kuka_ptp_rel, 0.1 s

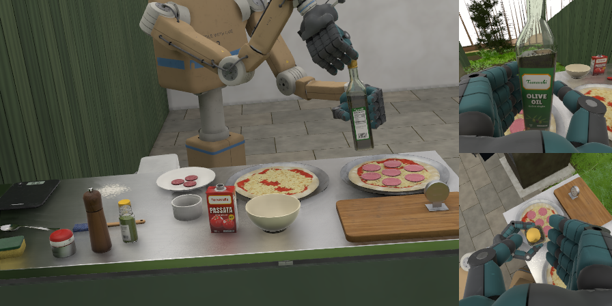R joints 61 -3 90 9 -110 101, 687 -8 381, 54 23 -81, 28 -96 -8, 49, tips 0 -40 180, 43 35 183, 14 35 183, -14 35 183, -43 35 183. L joints 26 5 70 92 -45 0, 714 25 195, 63 -78 0, -77 -62 -12, 55, tips 0 45 180, 43 -36 183, 14 -36 183, -14 -36 183, -43 -36 183. Torso joints 669. Camera 1755 -1454 741, -71 62 -34, 68 73 -10

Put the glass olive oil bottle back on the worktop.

R: PTP_REL {A1 -2.36, A2 -0.83, A3 3.35, A4 -1.03, A5 0.54, A6 -2.05}
R: GRIP(49.1)
L: PTP_REL {A1 0.07, A2 0.00, A3 -0.15, A4 0.05, A5 0.01, A6 -0.07}
L: GRIP(40.5)
